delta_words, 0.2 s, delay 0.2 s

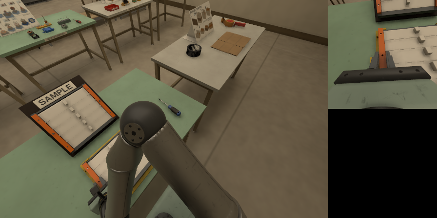R -293 666 75, -64 56 52, 63 0 78, 19. Base. Camera 711, 0 81 59, 100 0 0

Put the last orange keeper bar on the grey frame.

R right 0 tipaway 0 open 25 B500500500
